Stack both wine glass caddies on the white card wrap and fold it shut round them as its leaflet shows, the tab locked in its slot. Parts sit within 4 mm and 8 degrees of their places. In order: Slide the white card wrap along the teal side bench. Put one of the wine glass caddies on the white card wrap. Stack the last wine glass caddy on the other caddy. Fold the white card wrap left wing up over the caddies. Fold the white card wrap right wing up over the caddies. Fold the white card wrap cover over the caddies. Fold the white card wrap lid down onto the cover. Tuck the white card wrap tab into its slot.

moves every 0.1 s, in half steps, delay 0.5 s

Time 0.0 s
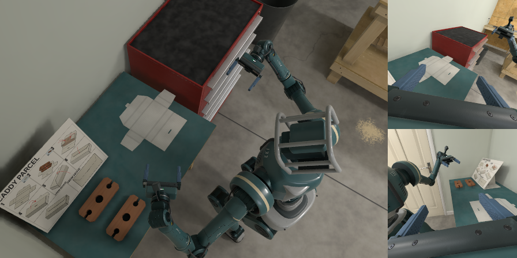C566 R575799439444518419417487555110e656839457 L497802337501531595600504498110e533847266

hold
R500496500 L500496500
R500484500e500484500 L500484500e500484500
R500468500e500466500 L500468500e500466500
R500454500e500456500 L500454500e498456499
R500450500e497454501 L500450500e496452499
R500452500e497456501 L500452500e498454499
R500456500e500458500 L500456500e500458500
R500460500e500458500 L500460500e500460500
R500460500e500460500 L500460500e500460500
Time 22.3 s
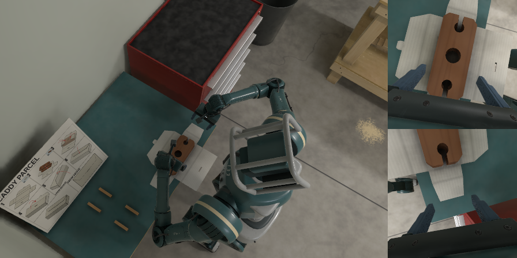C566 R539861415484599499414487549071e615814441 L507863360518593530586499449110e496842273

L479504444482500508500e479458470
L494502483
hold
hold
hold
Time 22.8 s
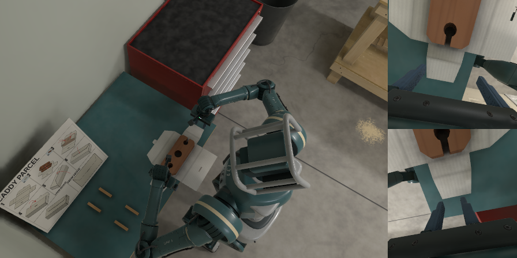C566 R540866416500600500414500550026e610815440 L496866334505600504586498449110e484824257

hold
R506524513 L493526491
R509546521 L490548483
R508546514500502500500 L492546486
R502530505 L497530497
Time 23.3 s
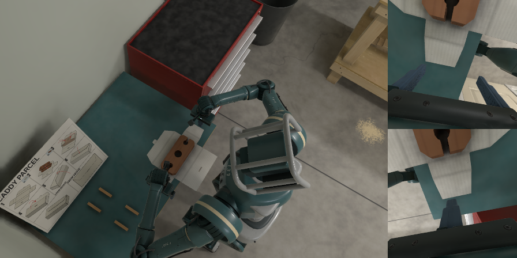C566 R539866416500600500414500550000e610815440 L495866329503600498586497449110e483823256

R500514500 L500516500
hold
R501508498
hold
L502506501
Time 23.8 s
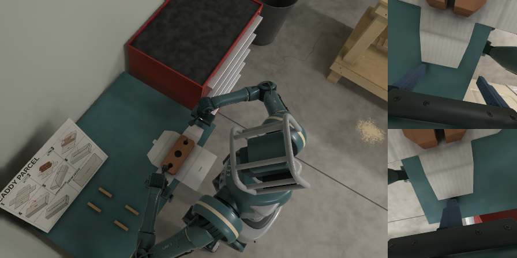C566 R541875419500600500414500551000e613817439 L493875327502600499586497449109e485823252

R498504495 L504504506
R495502490 L505500509
R494498489 L505496509
R496494494 L502494505
R501494503 L499494497
R504496506 L498496495
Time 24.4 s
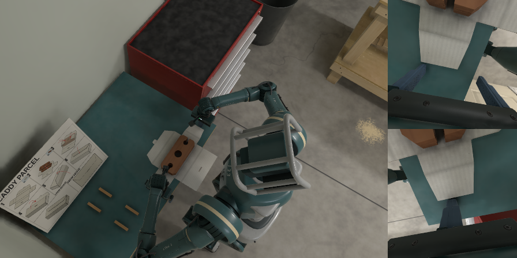C566 R541875418500600500414500551000e612817439 L493875327501600499586499450110e485823253

R504502506 L498504495
R500508500 L499508497
R498506495 L503506503
R495500491 L505500509
R495488491 L505490510
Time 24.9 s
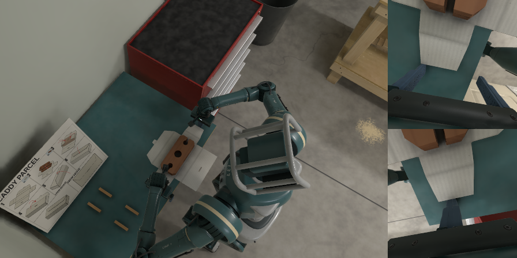C566 R541874418500600500414500551000e612817439 L493874327502600498586497449110e484823253

R496476494497500503500 L505476509501496498500
R495470491483500510500 L513468520512470492500
R494470489469500520500 L523468535521442485500
R491472486460500525500 L525464544520428482500
R491474486463500524500 L522464547514428480500
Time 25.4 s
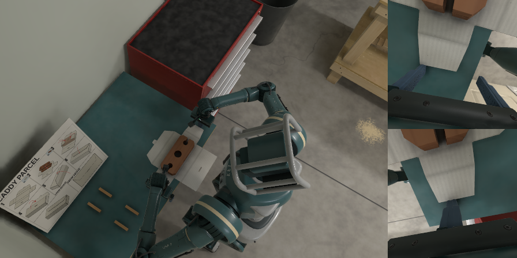C566 R540874417501600500414501551000e612817439 L494874328502600498586497450110e484824254

R493482491477500515500 L515476534510456487500
L506492513504486495500
hold
hold
R498498499497500501500 L502496505501494496500
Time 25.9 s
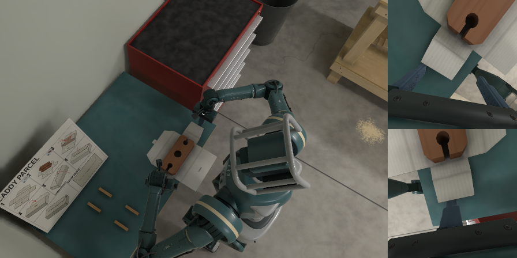C566 R539866415485595474414500551000e621815440 L498865336511598514599489498110e486826255

R495488491489500506500 L506482528504466489500
R490478481483500510500 L509468553505438481500
R485476473484500509500 L508464568501422477500e510540566
R482476469489500506500 L504464572497416475500e502528576
R479476466493500506500 L503468574494418476500e486502574
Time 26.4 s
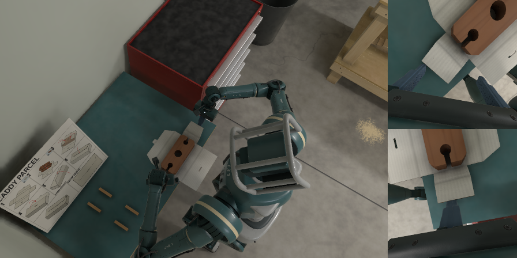C566 R538865414482594470414500551000e622815440 L498863338512598517599486507110e486827256

R477476461494500504500 L503470574494424478500e480490574
R474484457 L513478565498452484500e490496565
R473490455495500502500 L523486552e500504554
R476496458494500504500 L524494542503498499500
R480504464494500504500 L520502536
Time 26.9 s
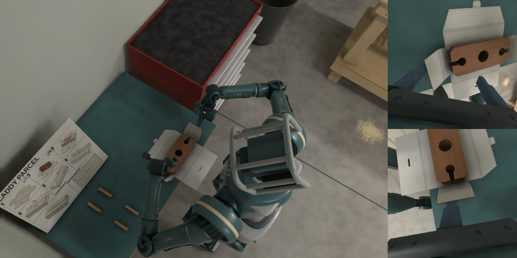C566 R534859407476588459414500551000e622815440 L500854355516595527566470569110e486833272

R482510469492500503500 L518512531496502500500e497492535
R484516474491500505500 L515518527488502502500e489480539
R487520478491500505500 L514526525482502502500e494482547
R490520481491500505500 L513530522476502501500e497482552
R492518486491500505500 L510534517473502502500e494476554
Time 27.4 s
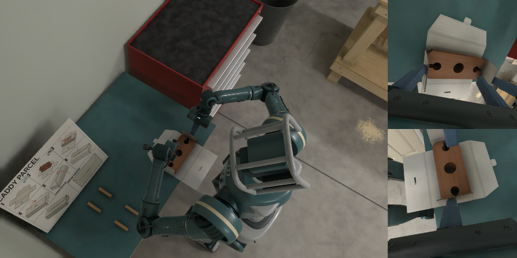C566 R527857396473585455414500551000e614819438 L505851369517594529548466581110e486833287

R496516494494500504500 L508536514473502502500e493472551
R497514497497500503500 L505536509475502503500e494472543
R498514499 L500532504481500505500e495474535
R500510500 L499522502488500504500e496480522
R500506500 L499516502492500503500e497486514
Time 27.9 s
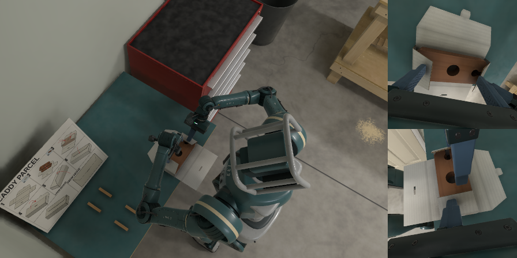C566 R524861390469580448414500551000e614824436 L509858376516598510550483585110e484827300

R500502500 L499514502
L499514502
L498512499
hold
hold
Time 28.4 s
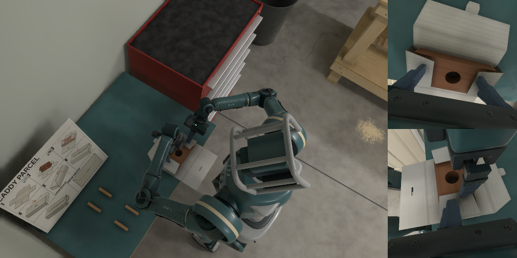C566 R524864390468579447414500551000e614825435 L510865377512599493551500586110e482821309

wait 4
R526488506497506503500
R553480508493514506500
R568490501488520508500
R570508491485524511500
R572514487486528514500
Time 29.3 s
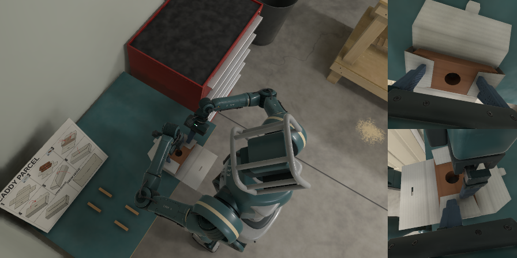C566 R524864389468579447414499551000e615825435 L510866377512599493551500586110e482821309

R573514488486530514500
R572516487485528511500
R569518488487526512500
R558528490489524511500
R542544493491518507500
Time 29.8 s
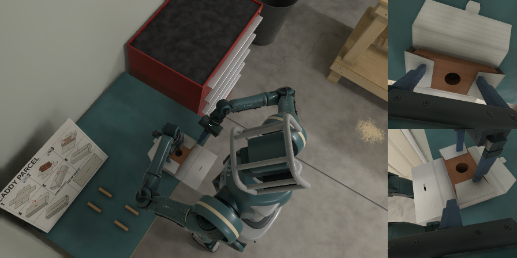C566 R542863389451570448426498567000e641817434 L510866377512599493551500586110e482821309

R519568495494510504500
R498580493
R481556471
R472522452
R477488461500500500500
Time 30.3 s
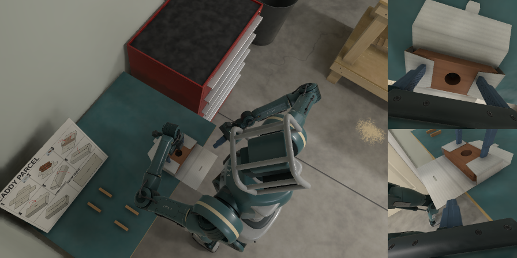C566 R559870385433558454444500583000e659803431 L510866377512599493551500586110e482821309

R492462477
R495444491
R491436501
R481432510
R470434516
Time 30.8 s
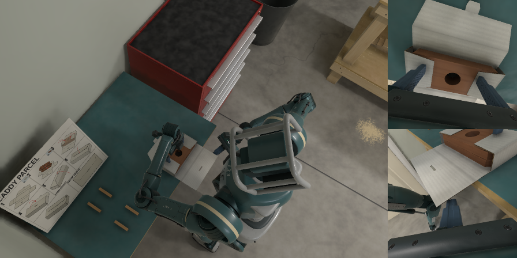C566 R555881378431557455445500584000e656817425 L510866377512599493551500586110e482821309

R461442523
R456454525
R448466529
R445476526
R448486505
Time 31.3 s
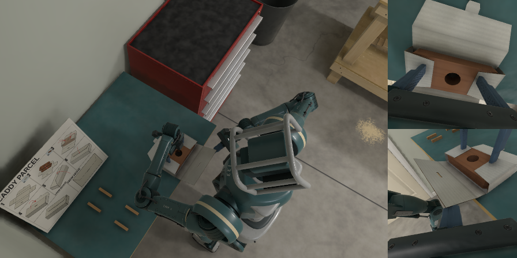C566 R551864379432558455445500584000e657813427 L510866377512599493551500586110e482821309

R453494482
R458500471
R461502474
R465502491
R471504508
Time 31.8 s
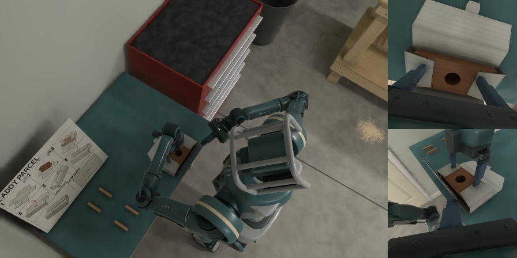C566 R538855384432558455445500584000e648821429 L510866377512599493551500586110e482821309

R478508513
R482510512 L498508499
R486510509500500500500 L495490502
R486512509 L488468508500502500460e487476510
R486516508 L468464526502504505460e486464518
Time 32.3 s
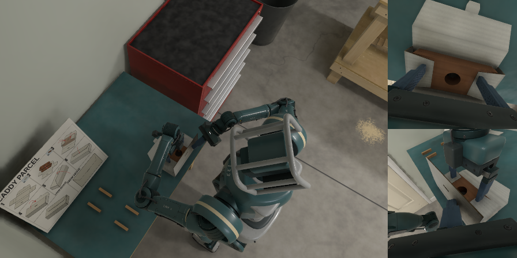C566 R528855380431557455445500584000e637831426 L510866377512599493551500586110e482821309

R486518508 L447478542505502509460
R488520508 L431500550507500509460
R491522507 L419520552506500511460
R493520506 L416528551506500511462
R497518503 L422528546506500511500
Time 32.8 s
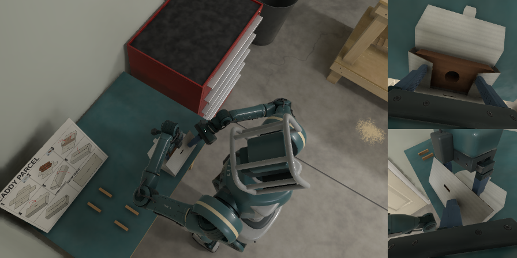C566 R524858382431557455445500584000e634832426 L506861380510599493552500585096e480817311

R499518502 L452516528506500507500
R502516501 L483506510
R502512501
hold
hold
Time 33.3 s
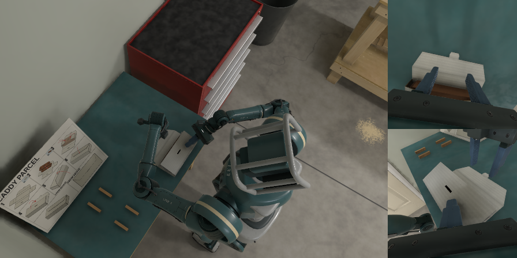C566 R521862383431557455445500584000e632834425 L486865393501600498552501585051e482811319

hold
hold
L497514501500498500496
L493528502
L491534501500498500500
L490532503
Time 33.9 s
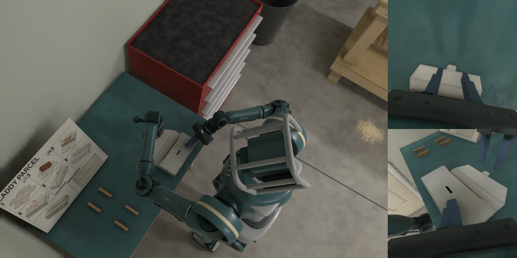C566 R521864384431557455445500584000e633834424 L483866395500600500552500585040e482811319

L493528502500498500500
L498524499500498500476
L500514500
L500506500
R500506500
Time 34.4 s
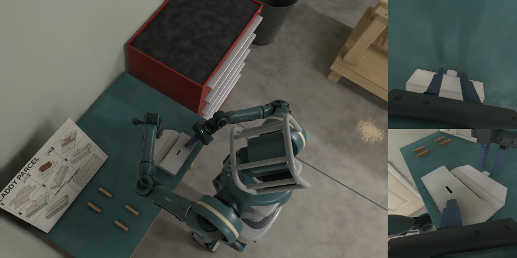C566 R521864384431557455445500584000e633834424 L482873395500600500551500586036e483813320

L500502500500500504500
L501482498510502519500
R502506501 L506458496520502536500
L512444492524502544500
L520446488524502544500
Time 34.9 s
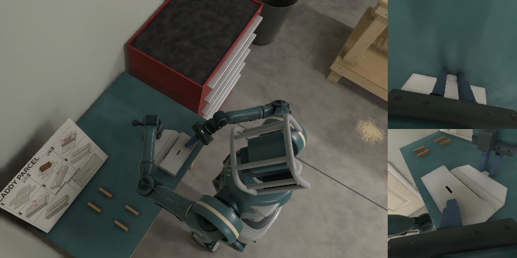C566 R521864384431557455445500584000e633834424 L482875395500600500550500586023e484814320

L525452486524502544500
L528456483525502546500
L531462482524502544500e496490500
L533468483523502541500e494474515
L533476483520500536500e496466526
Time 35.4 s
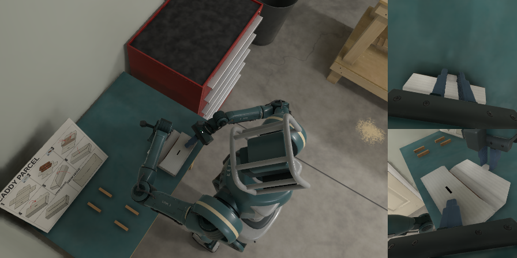C566 R521864384431557455445500584000e633834424 L484864394468593519550500587023e479813311

L530482484514500529514e499458536
L519492490507500516511e500466528
hold
L497502501500500500500
L496502500500502496474
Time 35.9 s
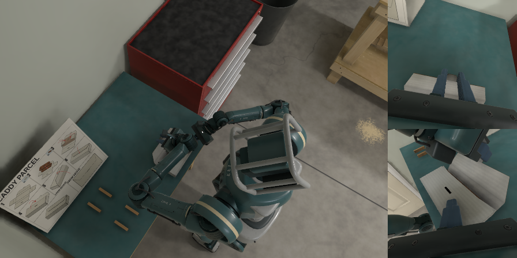C566 R521864384431557455445500584000e633834424 L492854389434565538550499587023e477809312

L487506499497506475500e475468471
L475510499496510451500e460454439
L470510499497512441500e460468416
L471510497498514439500e468478412
L471508497497514441500e478492418
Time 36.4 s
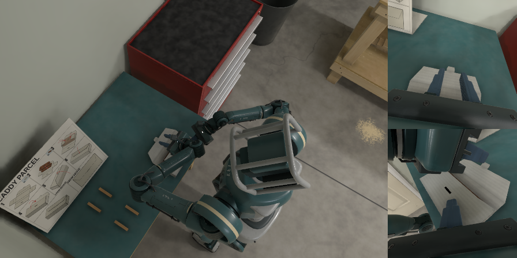C566 R521864384431557455445500584000e633834424 L494853388431559541551499586025e477804315

L470508499497514441500e488502433
L470510499499514442500
L470512499499514444500
L472520500500512451500
L478532500500508461500
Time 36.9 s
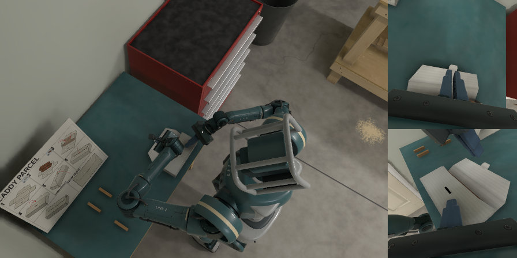C566 R521864384431557455445500584000e633834424 L486856387474586544554475580005e468797295

L487554501500506478500
L492566503
L497546501
L498516499
L500500500500500500500
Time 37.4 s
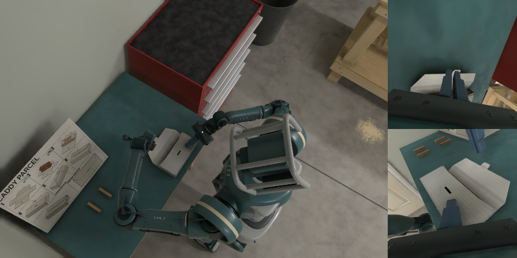C566 R521864384431557455445500584000e633834424 L479861387522587544545451575005e468801288

hold
hold
R502510501 L507506492500498500500
R502516501 L517508485
L518494486
L517472490
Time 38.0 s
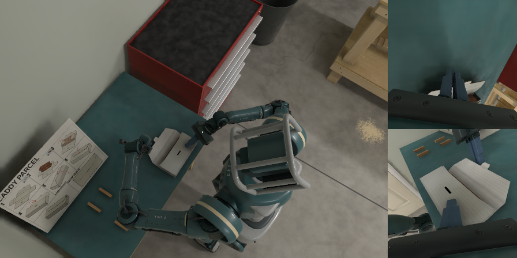C566 R521864384431557455445500584000e633834424 L478870387525586543544450574005e470806290

L524460488498500499500
L529454486
L533456481
L536460480
L540468479
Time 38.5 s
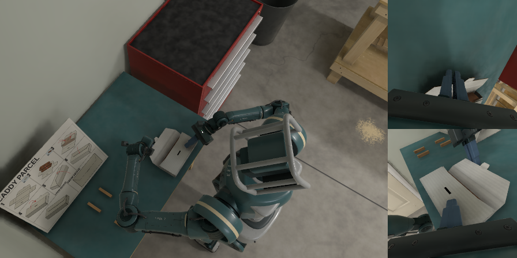C566 R521864384430556455445499584000e633834424 L481869385525586544543450575005e469805286

L541476477
L539484479
L533492483
L529500486
L525506486
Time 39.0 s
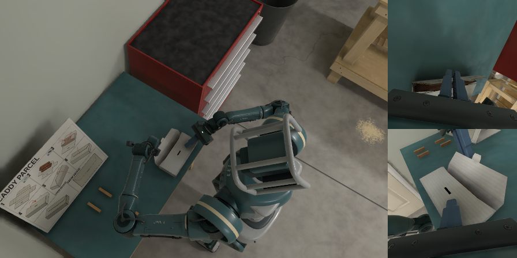C566 R521864384430556455445499584000e633834424 L490857380524587544543450575005e467800281

L522510487
L521514489e500498496
L519518490e501502498
L514520492
L509520495
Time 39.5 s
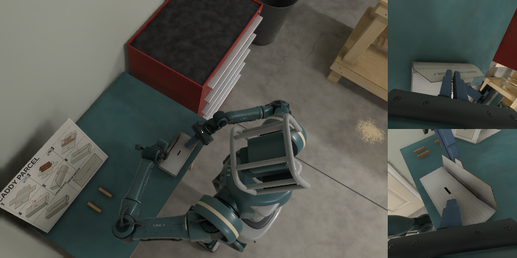C566 R521864384430556455445499584000e633834424 L499855374524587544543450575005e467799277

L506516496
L503512499
hold
hold
hold
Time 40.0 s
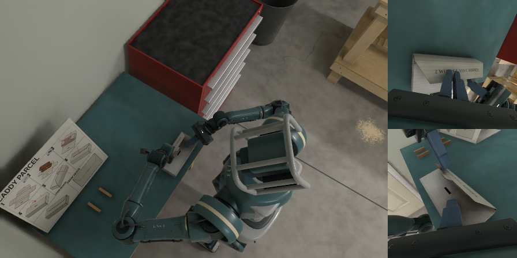C566 R521864384430556455445499584000e633834424 L504858372524587544543450575005e468800276

R501492492506492496500 L497502501
R498472482510482495500
R491464479516470498500
R492474482520462499500
R492480486522460500500
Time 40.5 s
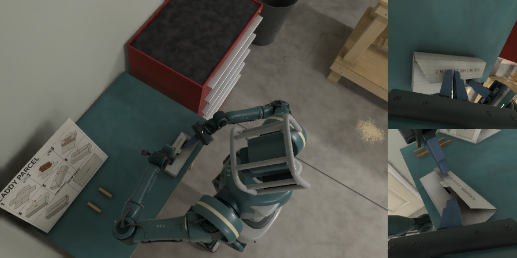C566 R521864384430556455445499584000e633834424 L504859371525587544543450575005e468801276

R491484484522462500500
R481490471516470498500
R474500462512480498500
R482512474506490500500
R495520490
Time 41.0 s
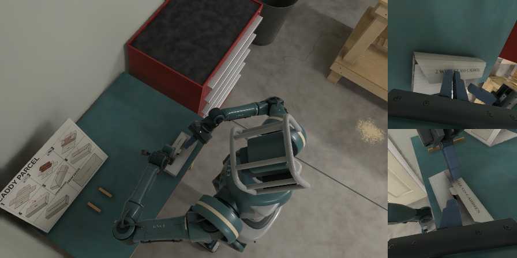C566 R520857379444563447426490567000e621831429 L504859371525587543543450575005e468801276

R501524498 L500504500
R500522500 L500506500
R497518501 L503506499
R497516503 L503506499
R497510503 L503506499
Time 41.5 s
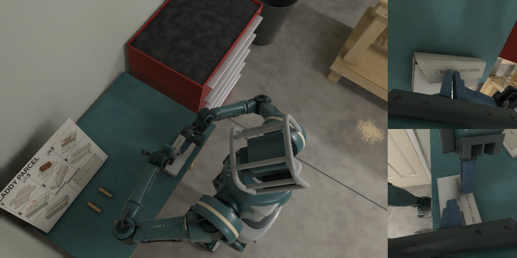C566 R516857373455570444414484549000e610832429 L504859371525587544543450575005e468801276

R497506501 L503506499
R497502503 L501506498
R494500504
R491500505 L500504500
R495500502 L502506501
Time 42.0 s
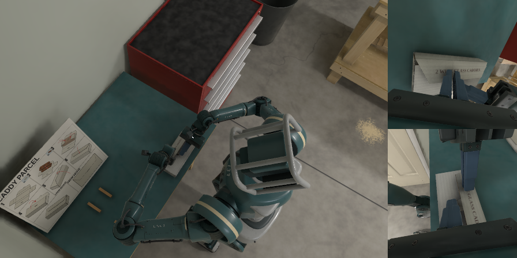C566 R516862373455570444414484549000e611834428 L504860371524587544543450575005e468802276

R508496497 L503506499
R523492485 L503508499
R551498464
R567504449
R544516464
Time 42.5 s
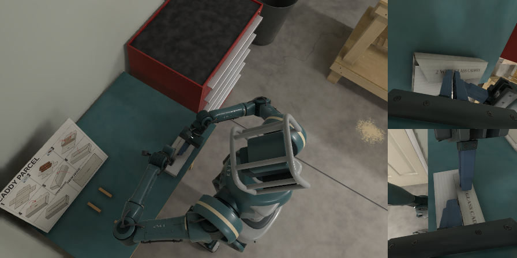C566 R514863373455570444414484549000e610834427 L505861371524587544543450575005e468802276

R508522486
R489516500
R484506507
R486502508 L503502499
R489500506
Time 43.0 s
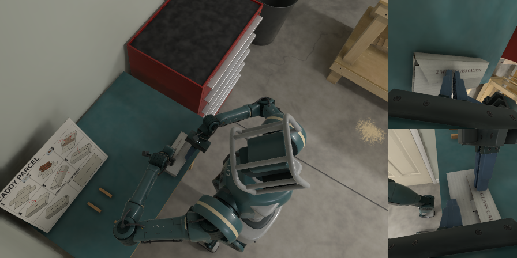C566 R526863366455570445415484549000e618835427 L505862371525587544543450575005e468802276

R491500505 L503506497
R494500504500500500500 L503512497
R494500504 L505516498
R494500504 L503516499
R495500502
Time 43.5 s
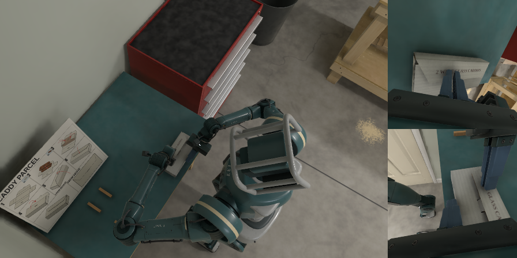C566 R523865366455570444414484549000e616835426 L505862371524587544543450575005e468802276

R497500501
R511494500 L502500501
R524484505 L500488500
R527470530 L499478502
R523460552 L497476503
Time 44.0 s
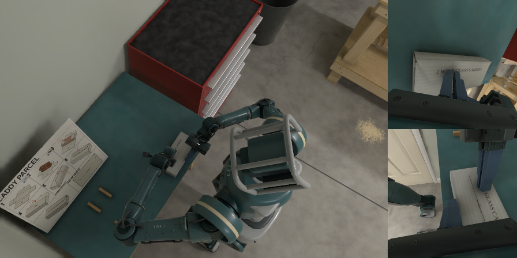C566 R523865366456570444414485549000e615835426 L505863371524586544544450575004e469803275

R512472539 L497486501
hold
hold
R498500499
R499494502500500500540 L500494500500500500540
